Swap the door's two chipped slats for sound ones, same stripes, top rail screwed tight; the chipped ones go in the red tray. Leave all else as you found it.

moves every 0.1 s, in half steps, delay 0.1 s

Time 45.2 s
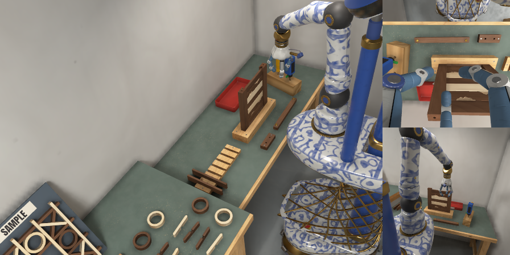C544 R561768612498600502410499457044t500470647i526515646m474515647e601672547

R421458491501500504500t500502499i498498499m503498499
R409480489t500508498i490494497m510494497
R409494489501500504500t500504500i497498500m503498500
R414502489501500504500i498499501m502499501
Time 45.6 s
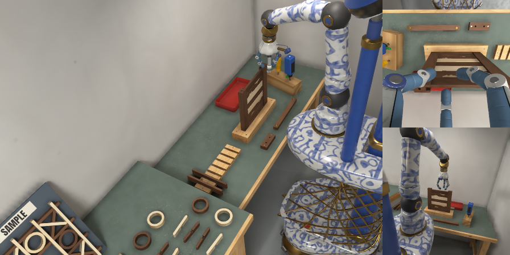C544 R543762609496600503410498457029t500477645i520511644m481511645e597673550

R429518490501500504500i501501501m499501501
R443534493501500504500t500506498i492496497m508495497
R466542496t500501500i499500500m501499500
R487538499t500506498i493496497m507496497
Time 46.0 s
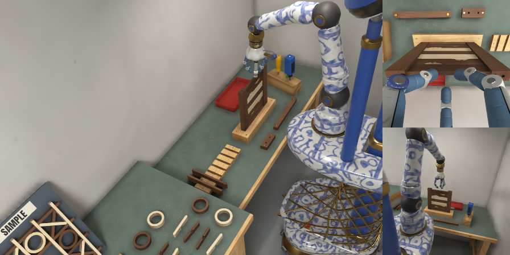C544 R531769608495600504410497457024t500479645i517510645m484509645e590674555

R497524499t500498501i503502502m496503502
Rt500498501
hold
hold
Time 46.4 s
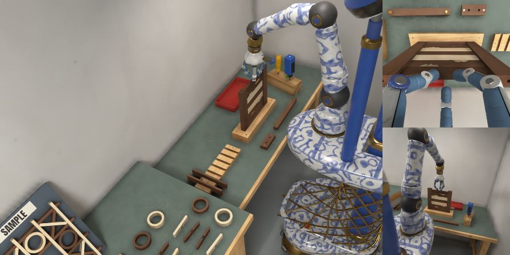C544 R531771608494600504410497457028t500478646i519511646m481511646e590674556

hold
R501516502
R501530504t500503499i496498499m504497499
R501536504t500501500i499499500m501499500
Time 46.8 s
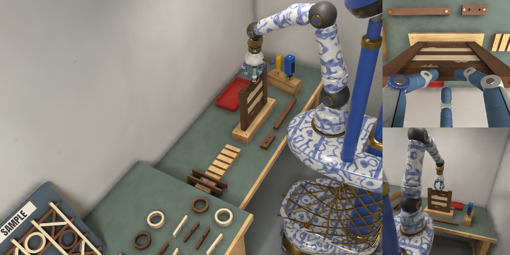C544 R531774608494600504410497457029t500477646i519511646m481511646e589675557

R501530502t500502499i498499499m503498499
R500518500t500504499i495497498m506497498
Rt500499500i500500501m501500500
Rt500502500i497498499m504498499
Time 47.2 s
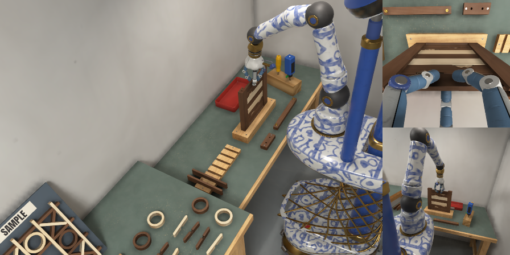C544 R531778608494600504410497457020t500481645i515509645m485509645e587675559

Rt500499502i502501502m499501502
Rt500506501i498498501m502499501
Rt500503501i498499501m502499501
Rt500505500i496498500m504498500
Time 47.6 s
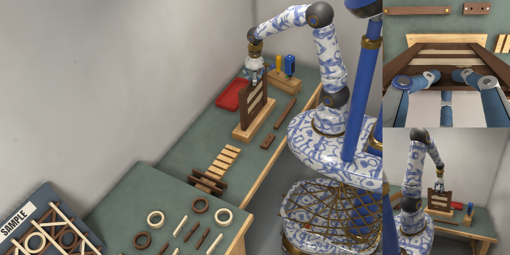C544 R531778608494600504410497457018t500483647i515509647m486509647e587675559

Rt500505500i496498500m504497500
Rt500502499i499499499m502499499
Rt500504497i495497497m506496496
Rt500506496i491496495m510494494
Rm510494494
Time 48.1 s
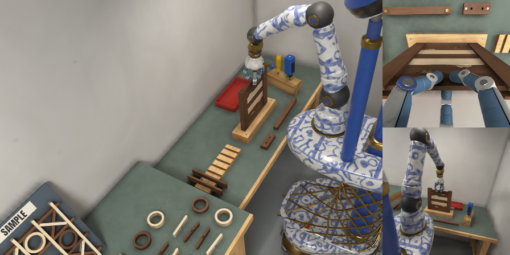C544 R531778608494600504410497457013t500486646i512506645m487508646e587675559

Ri493498497m510494494
Rt500505498i494498497m510494495
Rt500505498
hold
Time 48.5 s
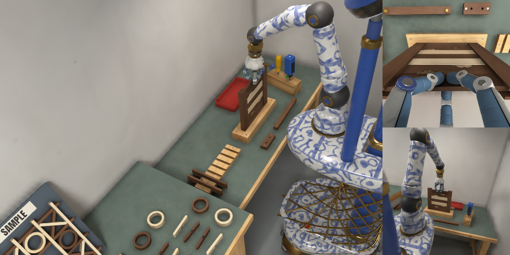C544 R531778608494600504410497457009t500488645i510503644m487508646e587675559

R500496500t500505497m511493494
R500480500
R500460500i495500498
R499444498
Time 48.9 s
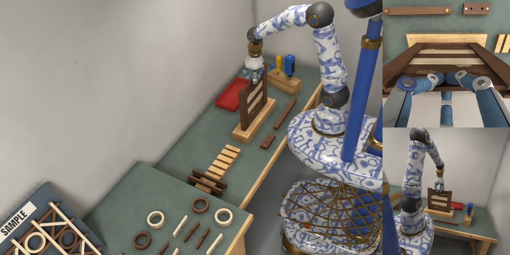C544 R531776608494600504410497457008t500488644i509503643m487508646e589675557

R499436498
R496444495500504500500
R491458489498510501500
R483476479496518500500t500504499i495502499m511492494
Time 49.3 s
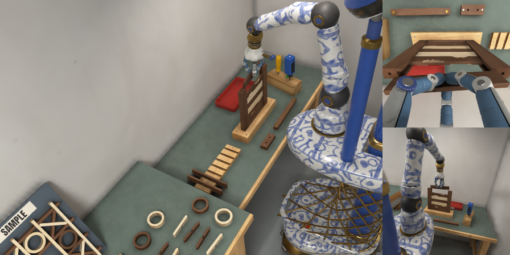C544 R530764607494600504409496459008t500489644i509502643m487508646e592674554

R477488470496526500500m511491493
R472496462495532498500i494503498
R469496456495536498500
R468496457494538500500m511492494
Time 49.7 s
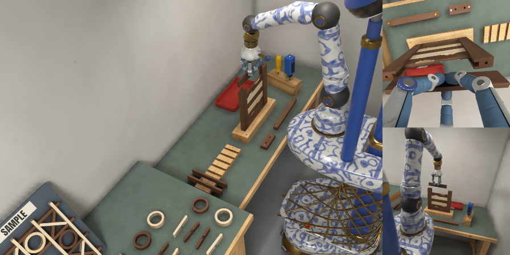C544 R526761601496600502403496477007t500489645i508502643m487508646e590674553

R468496457494538500500
R467496455494538500500
R467496455494536500500
R467496455494538500500
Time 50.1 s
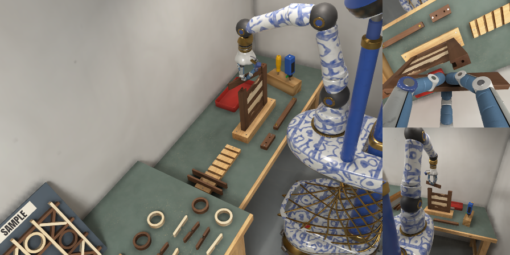C544 R518760590496600499400496508007t500489645i508503643m487508646e588674553

R468496457494538500500
R468496457493538499500
R468496457493536499500i494504498m511491493
R468496457496536500500
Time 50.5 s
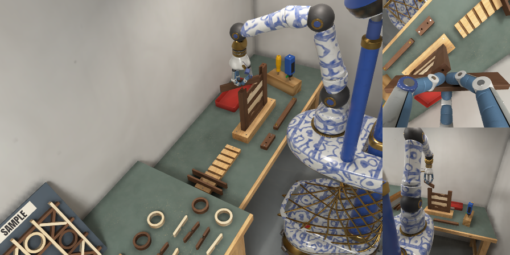C544 R512760582497600496405498532007t500489645i508503643m487508646e585675552

R469496456496538500500
R469496456494538500500
R468496457494538500500
R468500457494538500500
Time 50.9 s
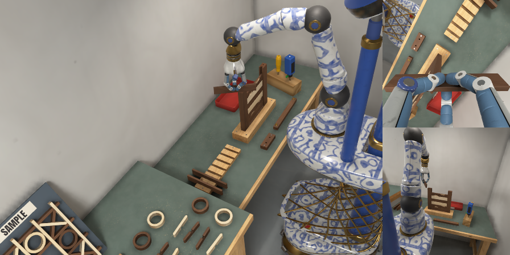C544 R504759572496600493419501559007t500489645i508503643m486508646e582676552

R468504457494536500500i495504499
R468518457494536500500
R471532460494536500500
R478554468496528500500
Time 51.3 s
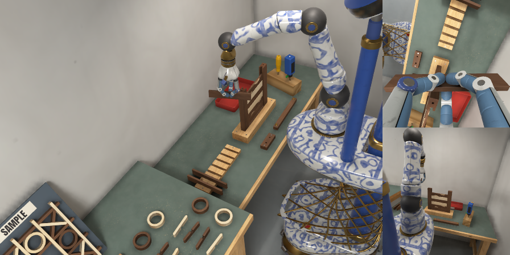C544 R498761564494599491435504576008t500489645i508503643m487508646e577677551

R485574478497520499500
R490592487498514501500
R494602490498510501500
R497606493498508501500
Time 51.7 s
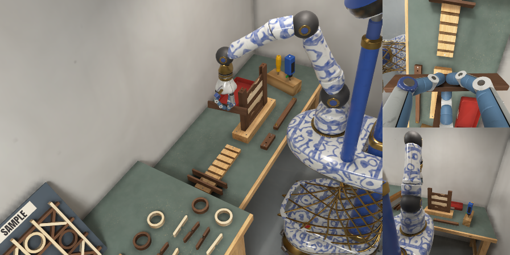C544 R495778559494599489447506585008t500489645i508503643m486508646e570680553

R497606493498506501500
R497606493499506503500
R497608493499508503500
R496608495500508500500
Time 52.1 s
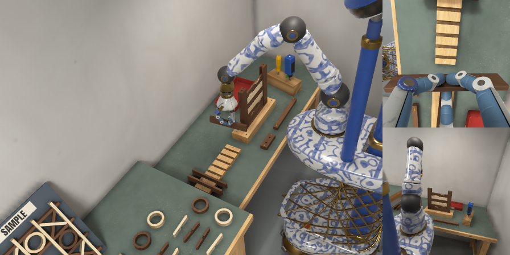C544 R494803557493599489452507588008t500489645i508503643m486508646e558687556

R496606495500506500500
R498600494500504500500
R500590496499504503500t499502498m512491492
R499568498
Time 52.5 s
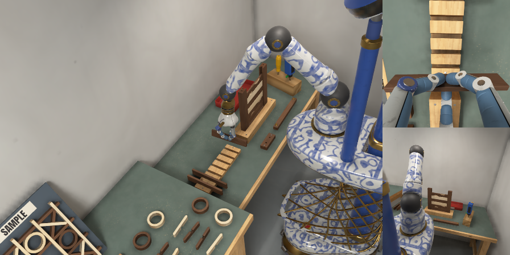C544 R493822556493599489455507589008t500489645i508503643m486508646e546698559

R500544500
R500522500t500504498i495499497m511493494
hold
hold
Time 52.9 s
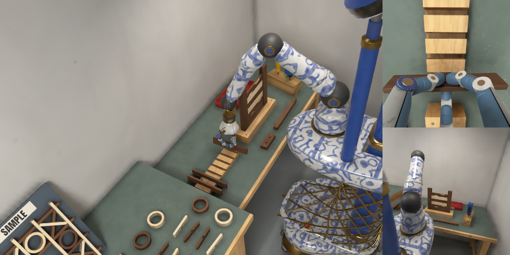C544 R493831556492599488456507590008t500489644i508503643m487508646e543701560

hold
hold
R502508499504504499500
R503516501507508497500
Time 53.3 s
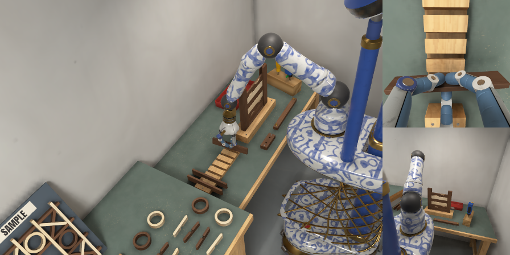C544 R493831556492599489456507590007t500489644i508502643m487508646e543701559

R503520501507508497500i495501499
R503518501506508498500
R502516499
R502512499502502499500
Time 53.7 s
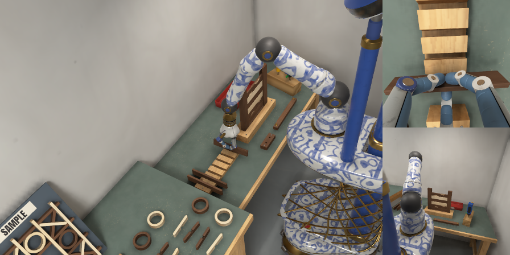C544 R494835557493600493462504592007t500489644i508502643m487508646e540704556

R503506503
R505502507
R505502507504500499500i494502498m511492494
R503502501507500495500
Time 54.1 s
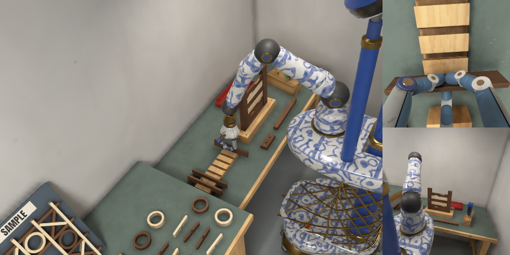C544 R494836558494600494462503592007t500489644i508502643m487508646e540704555

R499506496515500490500
R495508493520500485500
R494508491520500485500
R495508493517500489500
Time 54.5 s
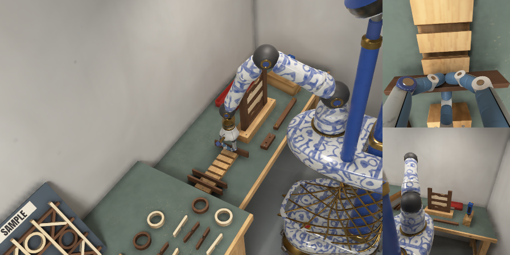C544 R494838557502600505462496592007t500489644i508502643m487508646e536707543

R497506497510500494500
hold
Ri494503498m510492494
hold
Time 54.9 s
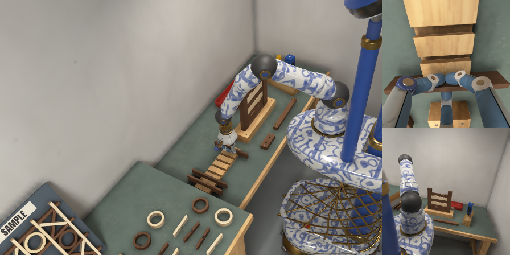C544 R494839556506599511462492592007t500489644i508502643m487508646e534709539

Rt500503499i496501499m508493496
Rt500501500i498501500m503498499
Rt500499500i501500500m500501500
Rt500499500i501501500m499501500
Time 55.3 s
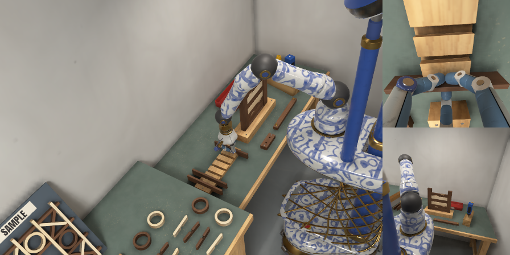C544 R494839556506599511462492592008t500489644i508502644m486509647e534709539

Rt500498500i502501500
Rt500497500i503502500m498501499
hold
hold
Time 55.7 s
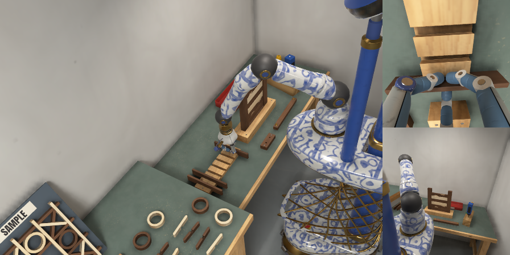C544 R494839556506599511462492592013t500487644i511503643m484510647e534709539

R500496500t500498501i503503501m499500500
R500478500t500496501i504505502
R500456500t500494502i506506503m498501501
R500430500t500494501i506505502m497501500
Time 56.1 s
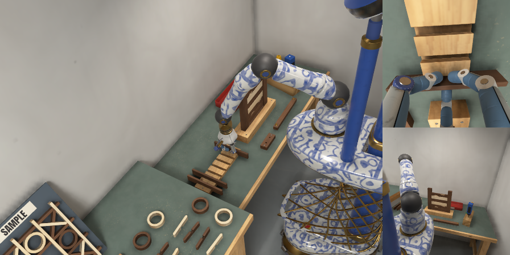C544 R494834556505599511462492592020t500482645i515508645m483510646e537706539

R501412502500498500500t500495501
R503398503500496500500i503502501
R504392505502494499500m499500500
R505386507501492497500
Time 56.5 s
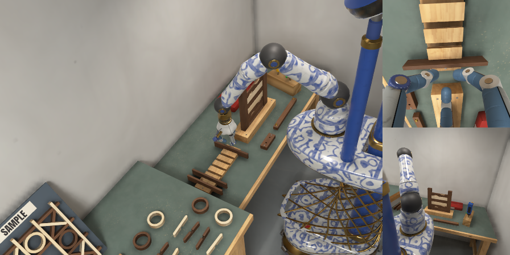C544 R494817557504599511460492591028t500478646i519510646m481511646e547694539

R505388507499492498500
R504388509499492498500
R504388509499492498500
R505388507501492497500
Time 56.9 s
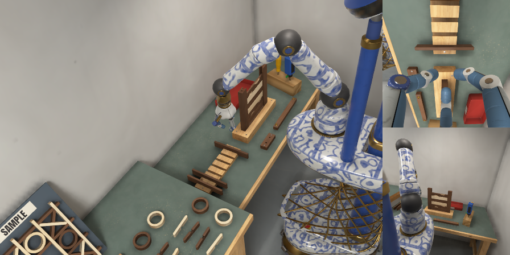C544 R495790558504599511454492588029t500477646i519511647m480511646e560684540

R506388509501492497500
R507396512499488498500
R512410519499482498500
R520432529499474498500
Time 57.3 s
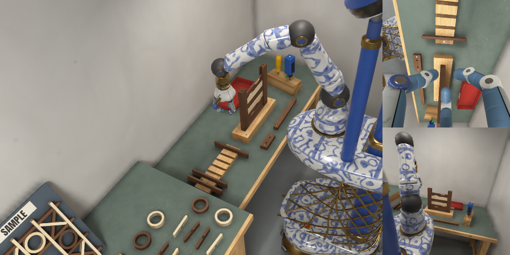C544 R497769561503599511446493584029t500477646i519511647m480511646e570679542

R528450538499466498500
R531472544499462498500
R531486544499462498500
R531496544499462498500
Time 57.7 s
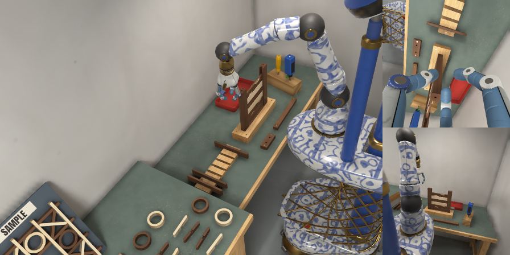C544 R502762568501599511428493569029t500477646i519511647m480511646e578676544

R533498545499462498500
R533500545499462498500
R533500545499460498500
R533500545499460498500
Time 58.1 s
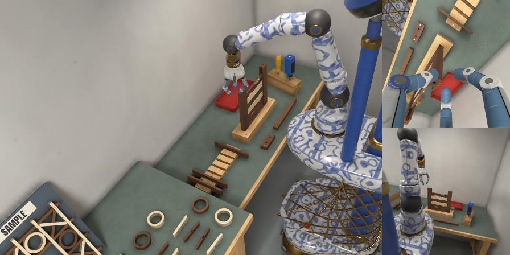C544 R509762577499599510412494547029t500477646i519511647m480511646e583675546

R533498545499460498500
R533500545499460498500
R531500546499462498500
R531498546499462498500
